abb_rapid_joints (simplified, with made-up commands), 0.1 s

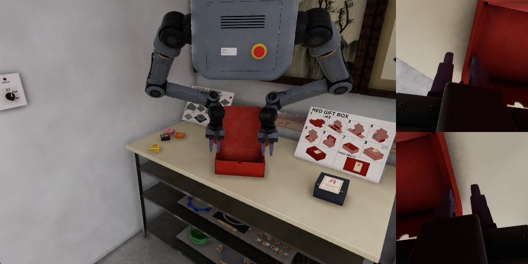R joints 41 36 -94 104 -64 -48 150, 265 -156 902, 4 -5 -100, -3 -100 5, 27. L joints 35 30 -85 100 -70 -52 147, 273 115 903, 4 4 -100, -2 -100 -4, 27. Torso joints 659. Base. Camera -976 5 1533, 91 14 -39, 15 -99 -2
T_ROB_R: MoveAbsJ [41.1,36.5,-93.9,104.1,-64.3,-48.4,150.4], v10, fine, tool0;
T_ROB_R: g_MoveTo 27.1;
T_ROB_L: MoveAbsJ [35.4,30.4,-85.0,100.0,-70.3,-52.2,147.5], v10, fine, tool0;
T_ROB_L: g_MoveTo 27.1;
Set_torso [658.7];
Set_base [0.0,0.0,0.0];

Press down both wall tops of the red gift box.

T_ROB_R: MoveAbsJ [40.6,36.4,-94.4,102.8,-62.0,-48.4,147.9], v60, fine, tool0;
T_ROB_L: MoveAbsJ [34.7,30.4,-85.5,98.9,-67.8,-52.5,145.8], v60, fine, tool0;
Set_base [-0.1,0.0,0.0];
